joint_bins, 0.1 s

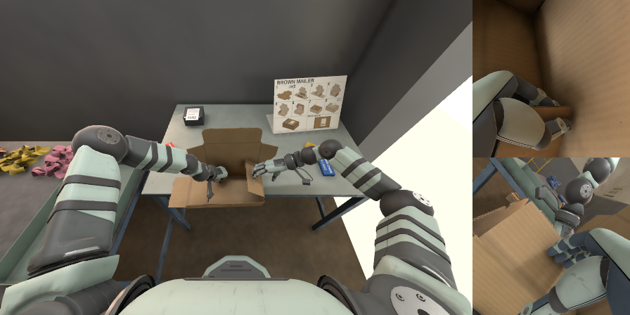R joints 62 48 113 88 57 -31 -141, 466 -114 890, -2 38 -93, -4 92 38, 78, tips 12 -11 103, 17 79 105, 3 80 105, -11 81 102. L joints 103 19 38 100 16 19 -78, 508 83 796, 16 23 -96, -56 82 11, 0, tips 14 -31 103, 17 -42 104, 3 -38 103, -9 -34 100. Torso joints 737. Base. Head 0 52. Camera 127 -1 1463, 61 0 -79, 0 -100 0

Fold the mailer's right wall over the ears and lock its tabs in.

127 125 127 127 126 130 128 207 128 131 128 128 128 128 128 128 128 128 128 128 128 128 128 128 128 128 128 0 128 128 128 128 128 128 128 128 128 128 128 128 128 128 128 128 128 128
